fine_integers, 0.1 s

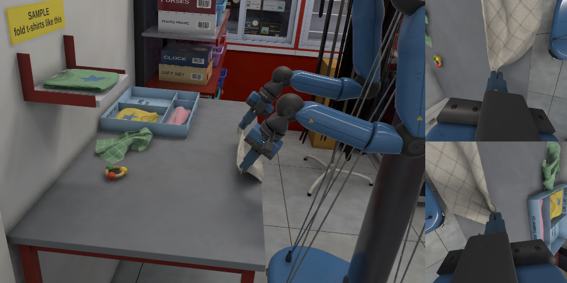R 417 -139 906, 54 16 -82, 84 -7 54, 2. L 406 162 907, 44 -11 -89, -85 27 -45, 2. Base. Camera 457 1141 1443, 5 -90 -43, -99 -8 7
41737,-13893,90596,19681,19347,7602,225,40608,16185,90664,-16614,22497,-5116,209,0,0,0

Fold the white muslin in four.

44510,-13316,89902,20080,19332,7352,0,42874,16762,90015,-16684,23160,-4582,0,6,-13,-1
